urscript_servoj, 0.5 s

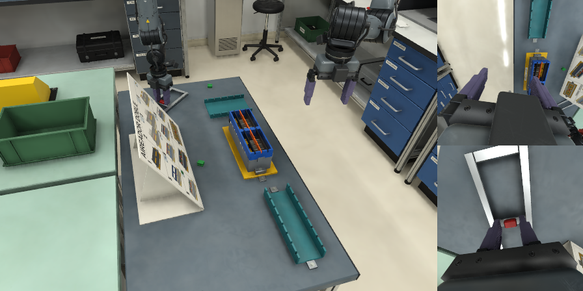R joints 2 80 -92 86 0 -6 123, 40 -567 878, 0 0 -100, 54 84 0, 39. L joints 25 -10 -42 87 22 -115 21, 461 -53 1154, 0 0 -100, 0 -100 0, 94. Torso joints 697. Base. Camera 1167 -388 1631, -74 4 -67, 5 100 1
servoj([0.0276, 1.3950, -1.6035, 1.5001, 0.0052, -0.1027, 2.1519]) # right
rq_move(150) # right
servoj([0.4349, -0.1805, -0.7268, 1.5268, 0.3912, -1.9984, 0.3719]) # left
rq_move(0) # left
set_torso([0.697])
set_base([0.000, 0.000, 0.0000])

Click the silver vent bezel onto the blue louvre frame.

servoj([0.0287, 1.3832, -1.6014, 1.4834, -0.0008, -0.0958, 2.1526]) # right
set_base([0.000, 0.000, -0.0002])
